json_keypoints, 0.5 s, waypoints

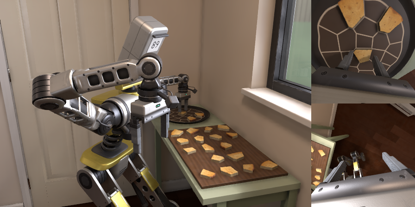R 358 -345 317, 0 0 -100, -13 -99 0, 110. L -21 665 40, 4 -7 -100, -21 -98 6, 57. Base. Camera 729 -940 650, -49 82 -31, 86 51 -2
{"right": {"points": [357.8, -345.2, 437.5, 365.7, -280.4, 317.6, 349.3, -409.4, 317.3]}, "left": {"points": [-25.5, 672.6, 159.2, -28.9, 626.9, 41.7, -12.7, 702.4, 37.3]}, "base": [0.0, 0.0, 0.000]}

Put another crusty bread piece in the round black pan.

{"right": {"points": [358.0, -345.0, 437.3, 365.8, -280.2, 317.5, 349.5, -409.2, 317.2]}, "left": {"points": [85.0, 581.6, 183.1, 62.1, 552.8, 63.4, 113.9, 601.9, 63.0]}, "base": [0.1, 0.0, 0.000]}
